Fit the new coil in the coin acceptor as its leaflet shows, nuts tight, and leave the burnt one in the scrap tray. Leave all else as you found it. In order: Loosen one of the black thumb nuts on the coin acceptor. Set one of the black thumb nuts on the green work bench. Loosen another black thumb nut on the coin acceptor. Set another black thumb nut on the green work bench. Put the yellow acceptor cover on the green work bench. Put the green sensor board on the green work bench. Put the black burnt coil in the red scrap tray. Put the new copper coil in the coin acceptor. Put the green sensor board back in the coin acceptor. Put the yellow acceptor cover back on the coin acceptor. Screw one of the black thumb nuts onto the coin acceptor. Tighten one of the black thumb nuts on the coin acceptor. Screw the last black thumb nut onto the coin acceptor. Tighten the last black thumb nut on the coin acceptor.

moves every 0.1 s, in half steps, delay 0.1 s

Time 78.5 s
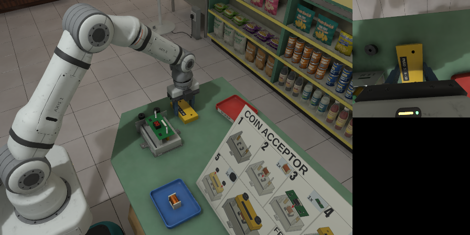C544 R502698471501600500587500549057e448583421

R500500500500500500511
hold
hold
hold
hold
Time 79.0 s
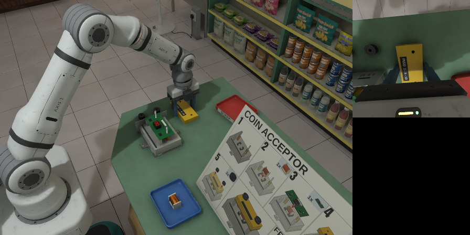C544 R502698471501600500587500549068e448583421

hold
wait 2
R500478500500504500500
R500456500500508500500
R500444500502518499500
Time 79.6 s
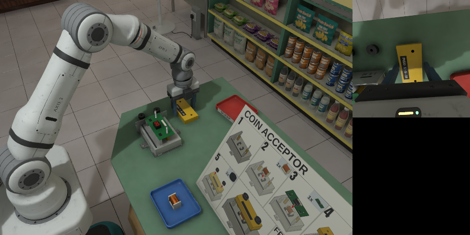C544 R503695471501600500588500547068e447582421

R500446500500530500500
R500446500501536502500
R499448498501536502500
R495450494500536500500
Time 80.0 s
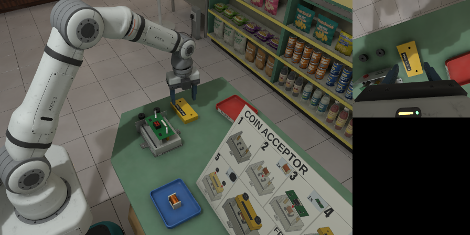C544 R502683471500600501597499526068e443578417

R493456491500536500500
R489462486500536500500
R487468480500536500467
R485476474500536500500
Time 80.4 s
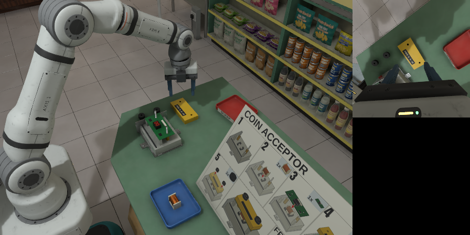C544 R501674469501600501600499499068e439573413

R481482469498536501500
R476490463498534501500
R474494460500534500500
R471496456500536500500
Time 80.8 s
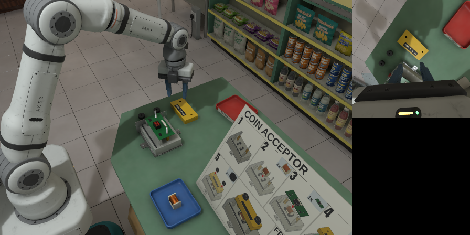C544 R496671461501600500596499472040e434569408

R469498456501536502500
R469500456501536502500
R469500453500536500500
R468500452500534500500
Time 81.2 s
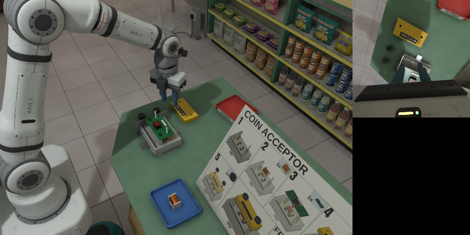C544 R490670451500600501585500447035e428564401

R468500452500534500500
R466502450498534501500
R468506452498536501500
R475512461500536500500
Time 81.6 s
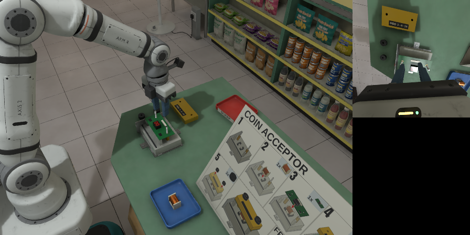C544 R483671441501600500568500427035e422561395

R483516475500534500500
R492526486498526501500
R498536494500516500500
R500538500
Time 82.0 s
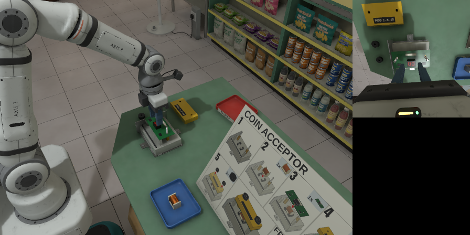C544 R480676436501600500550500413035e420560392

R500532500
R500518500500500500500
hold
hold
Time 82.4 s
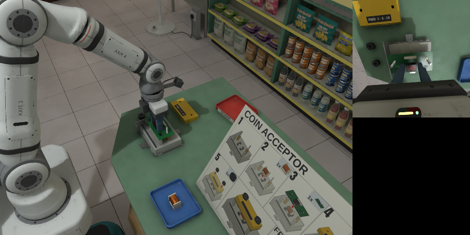C544 R480681436501600500548500412035e423561394

hold
R500498500500500500484
hold
R500500500
hold
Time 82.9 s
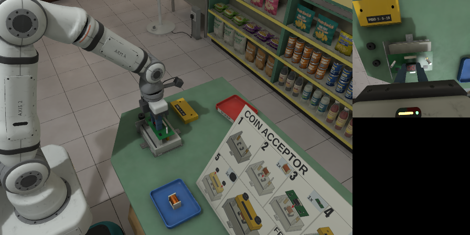C544 R480681436501600500548500412025e423561394

hold
R500500500500500500493
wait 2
R500478500
R503454500
R511444501
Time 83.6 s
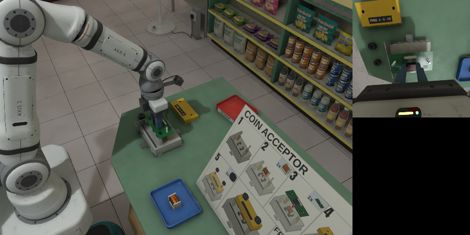C544 R480678436501600500548500412025e422560394

R530446502
R568462506
R593482506
R606496509
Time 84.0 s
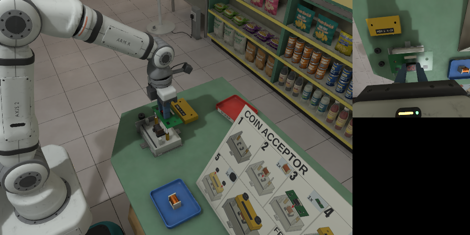C544 R489668436500600501548500412025e421560392

R607504511
R600522508
R586544507
R558572506
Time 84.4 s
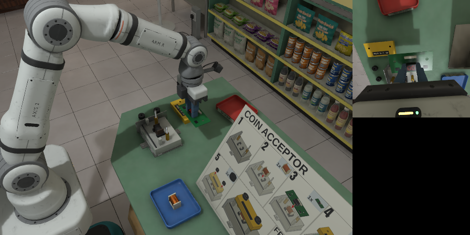C544 R512671439500600500548500412025e438567398

R527592502
R508596501
R500586500
R498562501
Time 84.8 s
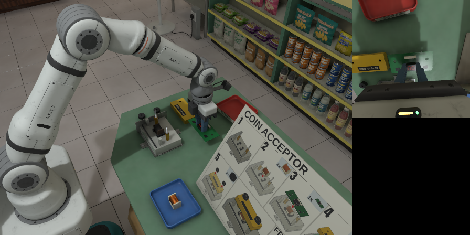C544 R518690439500600500548500412025e450576403

R497538500
R497518500
hold
R500502500
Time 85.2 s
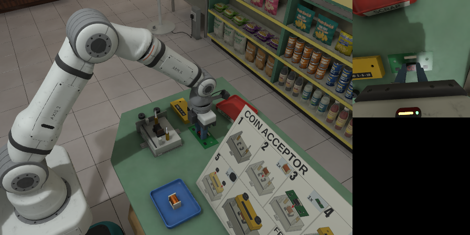C544 R517697439501600500548500412025e454579405

hold
R500500500
hold
hold
hold
R500500500500500500511
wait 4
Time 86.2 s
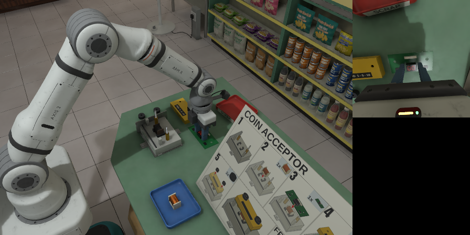C544 R517697439501600500548500412036e454579405

hold
R500474500
R500446500
R497420500
R494406499
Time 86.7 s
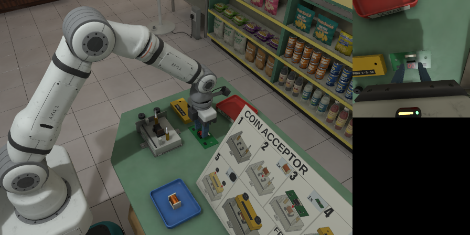C544 R518692439501600500548500412036e452577404

R473408498
R449422496500500500505
R422450494
R405478492
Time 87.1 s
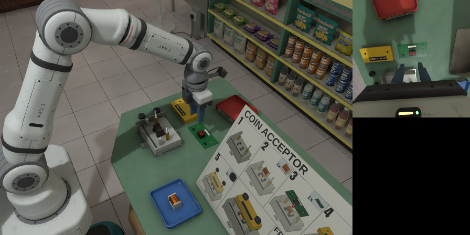C544 R512673439501600501548500412036e440569399

R398496493
R400504492
R411522493
R427542494
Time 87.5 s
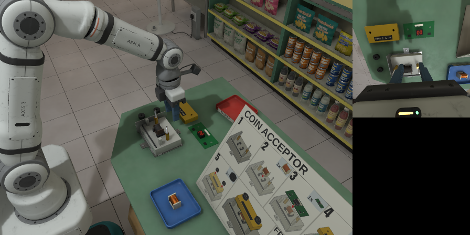C544 R488671437501600501548500412041e422560393

R458558497
R486560501
R500550500
R502534499
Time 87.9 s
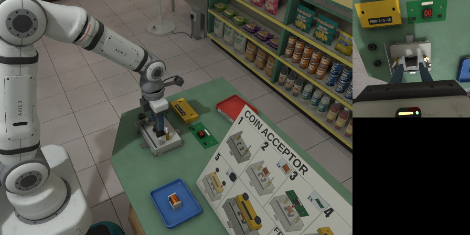C544 R480682436501600500548500412041e424561395

R500516500
hold
R500500500
hold
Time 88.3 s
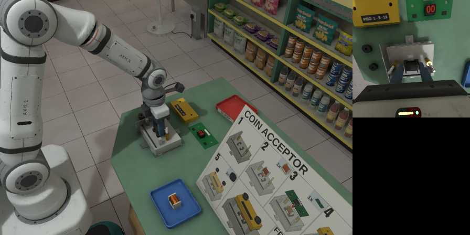C544 R480687436501600500548500412041e427563397

R500500500500500500487
hold
hold
hold
hold
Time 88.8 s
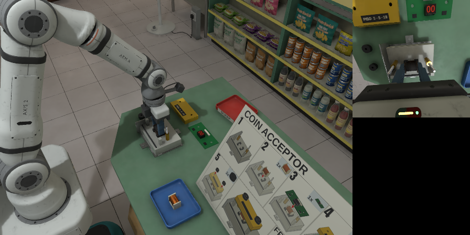C544 R480687436501600500548500412033e427563397

R500498500500500500493
R500498500500500500504
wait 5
R500478500
R502456499
R510442503
R524444512
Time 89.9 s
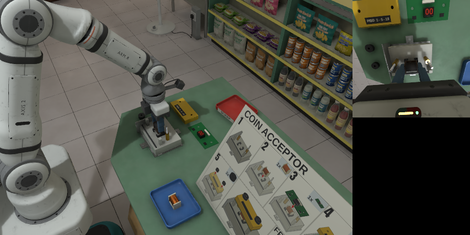C544 R481682436501600500548500412033e424561395

R555462526
R582482538
R594494543
R594498543500500500500
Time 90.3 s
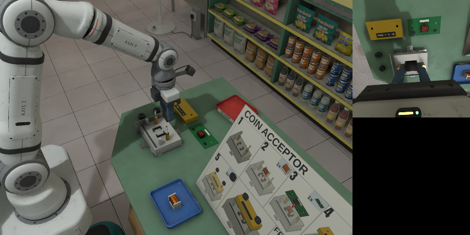C544 R492673441500600500548500412033e428563397

R596500542
R597500544
R594500543
R594500543
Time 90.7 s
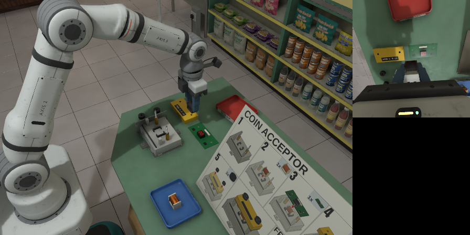C544 R515673453500600500548500412033e447575408

R596500542
R596502542
R594506543
R590518541
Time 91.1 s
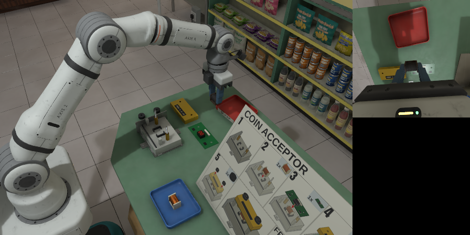C544 R533673461500600500548500412033e458587414

R571546533
R547570522
R523570510
R508554504
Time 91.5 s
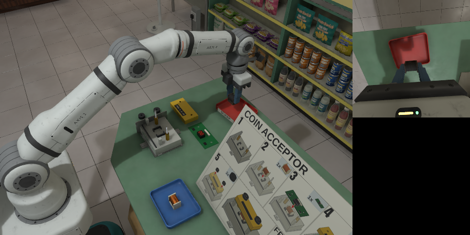C544 R549685469500600500548500412033e472608421

R500528500
hold
hold
R498498501
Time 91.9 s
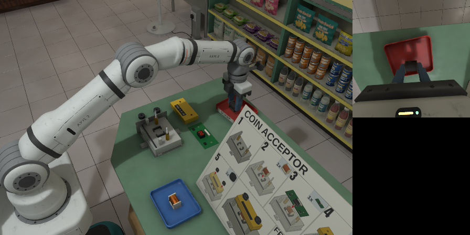C544 R550690469500600500548500412033e473609421

R498500501
R500504500
R499508498
R500510500
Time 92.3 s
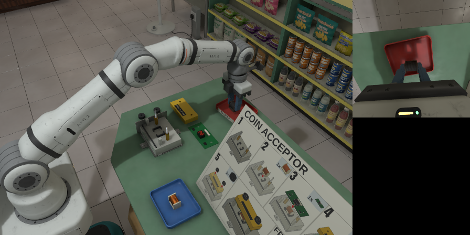C544 R550691469500600500548500412033e473610421

R500510500
R500510500
R499510498
R500510500
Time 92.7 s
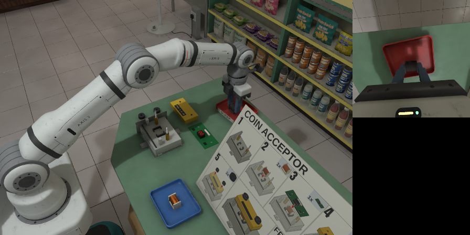C544 R550693469500600500548500412033e473610421

R500510500
R500510500
R500498500
hold
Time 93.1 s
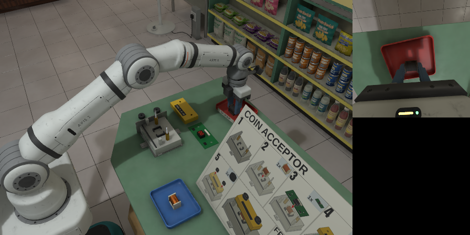C544 R550695469501600500548500412033e473611422

hold
hold
hold
hold
R499500498500500500511
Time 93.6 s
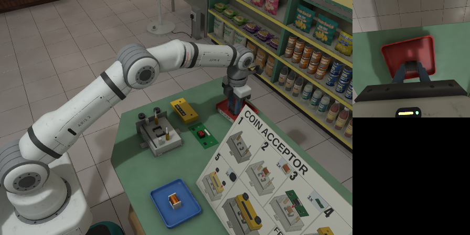C544 R550695469500600500548500412033e473611422

hold
hold
hold
hold
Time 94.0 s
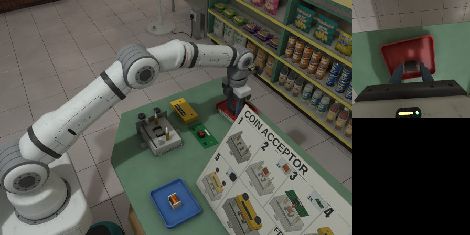C544 R550695469500600500548500412044e473611422

hold
R498474501
R496448498
R482430481500500500503
R465428461
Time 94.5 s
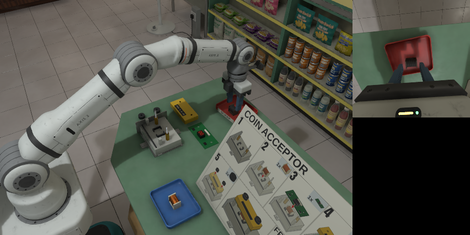C544 R549687468500600500548500412044e472609421

R450438445
R441454434
R436468428
R435474426
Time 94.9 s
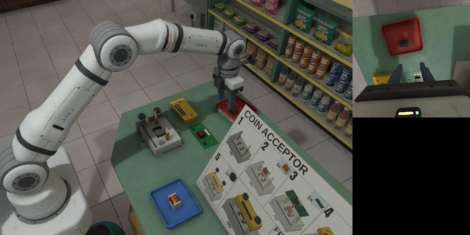C544 R538676455501600500548500412047e463590413

R436478423
R437480422
R439484421
R442486418
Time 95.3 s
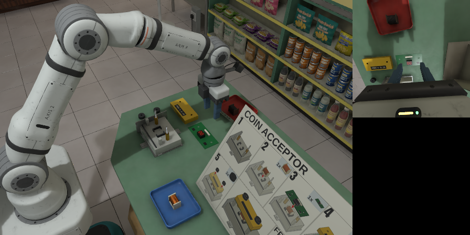C544 R523671436501600501548500412047e447572399

R442490416
R445492413
R448496414
R451498411
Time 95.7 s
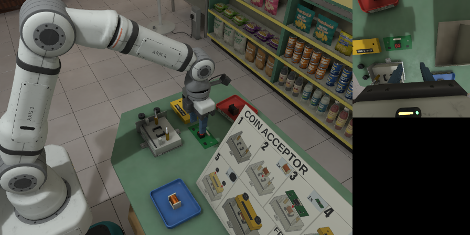C544 R512669420501600501548500412047e438566392

R455502409
R457506409
R462512408
R468516406
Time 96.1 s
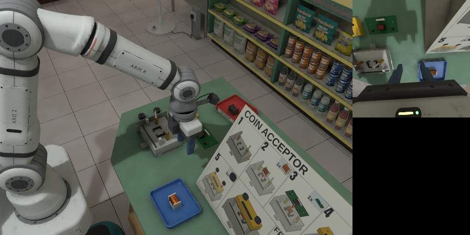C544 R503670400501600501548500412047e428561383

R469520405498502501500
R473526407
R478542416
R482556431
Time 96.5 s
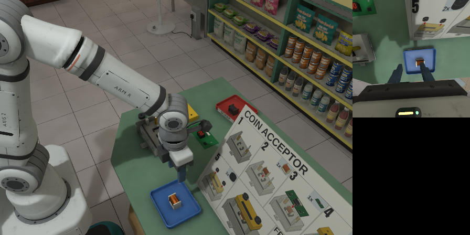C544 R497676380500600501547501412047e424559377

R489558456
R495548481
R499526493
R500508497
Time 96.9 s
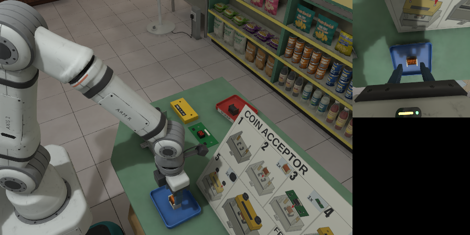C544 R495687371500600500547500412047e430561374

R500500500
hold
hold
hold
R503514500500500500496
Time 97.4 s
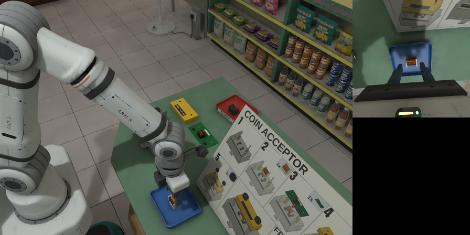C544 R495687371500600500547500412047e430561374

R503530500
R503536500500498500500
R500530500
R499516498
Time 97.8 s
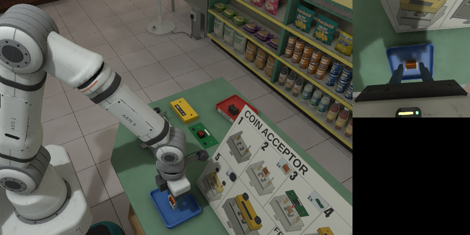C544 R495693371500600500548500412043e436564374

R500504500
hold
R500500500500500500480
hold
